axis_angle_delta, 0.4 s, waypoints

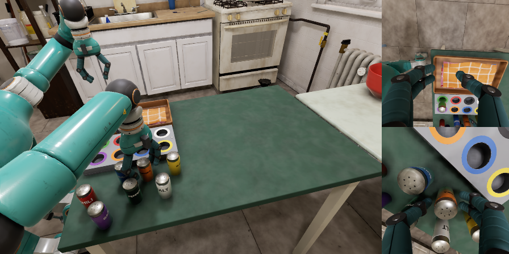R 537 -124 48, -1 0 -100, 71 70 0, 51, tips 0 -35 145, 12 34 146, -12 34 147. L 383 282 179, 0 0 -100, 100 1 0, 40, tips 0 29 145, 12 -28 147, -12 -28 146. Base. Camera 621 -524 480, 12 78 -61, 98 -20 -6

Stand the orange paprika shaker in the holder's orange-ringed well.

right gripper: 3.9; thumb: 0.0 0.7 0.0; index: 0.0 -0.7 0.0; middle: 0.0 -0.7 0.0
left position: 0.0 0.0 0.0; gripper: 4.0; thumb: 0.0 0.0 0.0; index: 0.0 0.0 0.0; middle: 0.0 0.0 0.1
base: 0.0 0.0 0.0
